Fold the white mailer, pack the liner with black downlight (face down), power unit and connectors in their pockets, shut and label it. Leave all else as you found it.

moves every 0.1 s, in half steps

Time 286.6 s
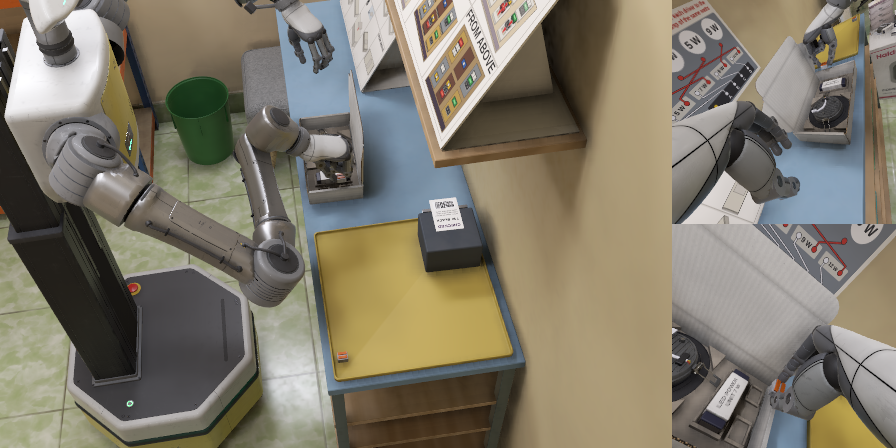C551 R483825555517598501598483510008t516533634i517565636m507548567r489547560e451794462 L464810638506600494426509567040t514477634i525421636m506421636r489421632e383705688

R508544525t501510498
R505540508t501510498
R502524500t501510498
Rt501511497
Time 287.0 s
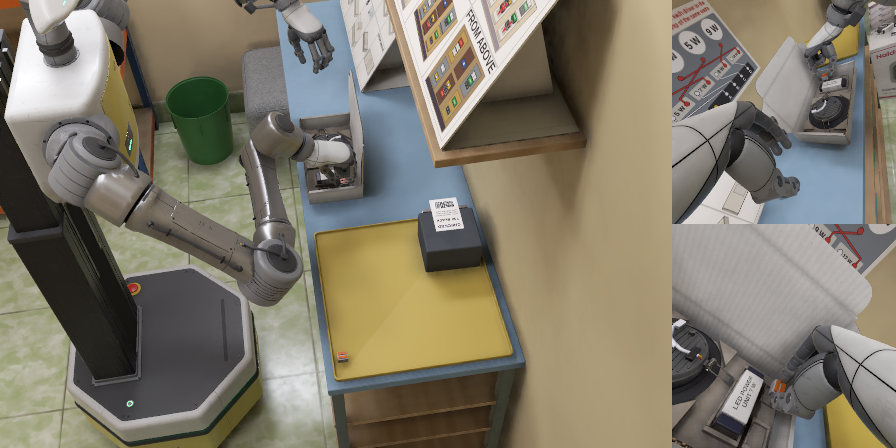C551 R485832557517598501598483510008t516533635i517565636m507548567r489547560e449797465 L464809637506600494426509567040t514477634i525421636m506421636r489421632e383705688

Rt501511497
Rt501511497
Rt501510497
Rt501510497
R500498496t501510497
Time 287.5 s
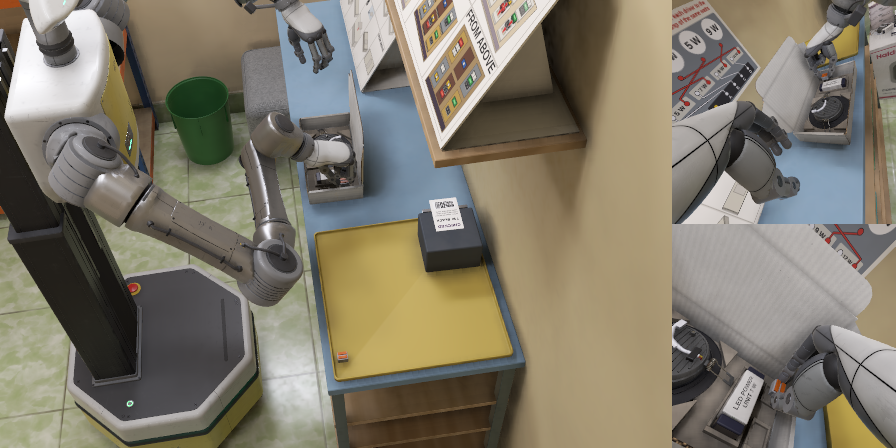C551 R484832557518598501598482510008t516533635i517565636m507548567r489547560e449797465 L464809637506600494426509567040t514477634i525421636m506421636r489421632e383705688

Rt501510498
Rt501510498
Rt501510498
Rt501511497
Rt501511497
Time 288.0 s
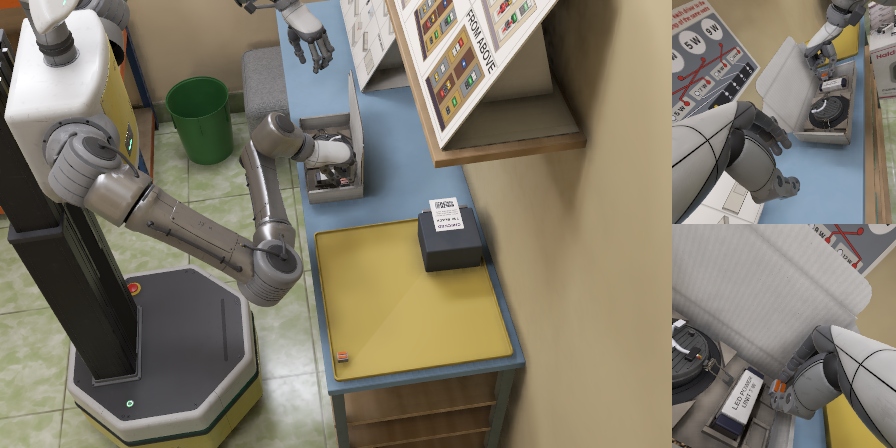C551 R485832557518598501598482510008t516533635i517565636m507548567r489547560e449797465 L464809637506600494426509567040t514477634i525421636m506421636r489421632e383705688

R498502498494502499500t501511497
R498506502480504498500t501510497e517488535
R497510506470504497500t501510497
R499510506466504497500t501510497
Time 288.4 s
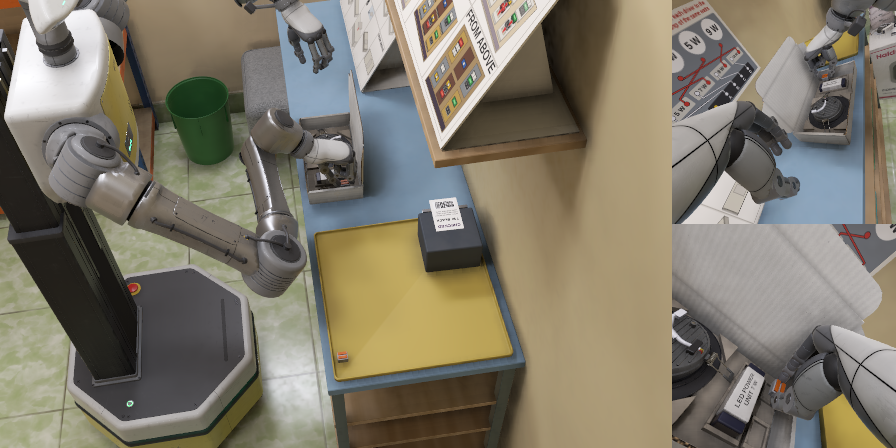C551 R485833557519598489598482510008t516533634i517565636m507548567r489547560e451796471 L464809637506600494426509567040t514477634i525421636m506421636r489421632e383705688

R498510504472504499500t500510498
R498510500t500510498
R496508500t500510498
R496504500t501511497
